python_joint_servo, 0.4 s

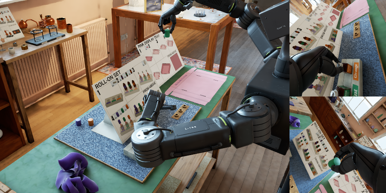R joints 126 34 -99 73 108 -73 11, 593 -140 1304, 0 -1 -100, 87 50 0, 18, tips 13 24 105, 20 55 105, 5 54 105, -9 36 47, -18 35 42. L joints 75 49 -87 114 65 -51 21, 495 95 965, 1 0 -100, -67 74 -1, 3, tips 14 -29 104, 13 -52 105, 6 -38 53, -9 -36 47, -18 -35 42. Torso joints 760. Base. Camera -43 885 1678, 51 -68 -52, -80 -60 0
right.servo_j([2.195, 0.590, -1.732, 1.274, 1.889, -1.270, 0.196])
right.gripper.move(0.018)
right.move_thumb(0.013, 0.024, 0.105)
right.move_index(0.020, 0.055, 0.105)
right.move_middle(0.005, 0.054, 0.105)
right.move_ring(-0.009, 0.036, 0.047)
right.move_little(-0.018, 0.035, 0.042)
left.servo_j([1.315, 0.862, -1.516, 1.982, 1.130, -0.893, 0.369])
left.gripper.move(0.003)
left.move_thumb(0.014, -0.029, 0.104)
left.move_index(0.013, -0.052, 0.105)
left.move_middle(0.006, -0.038, 0.053)
left.move_ring(-0.009, -0.036, 0.047)
left.move_little(-0.018, -0.035, 0.042)
torso.move(0.760)
base.move(0.000, 0.000, 0.000)

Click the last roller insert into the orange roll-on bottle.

right.servo_j([2.198, 0.590, -1.732, 1.275, 1.890, -1.272, 0.197])
right.gripper.move(0.003)
right.move_thumb(0.014, 0.037, 0.101)
right.move_index(0.019, 0.047, 0.103)
right.move_middle(0.005, 0.049, 0.103)
left.servo_j([1.328, 0.865, -1.508, 1.991, 1.149, -0.914, 0.368])
left.gripper.move(0.000)
left.move_thumb(0.015, -0.050, 0.095)
left.move_index(0.017, -0.031, 0.096)
left.move_little(-0.018, -0.034, 0.043)
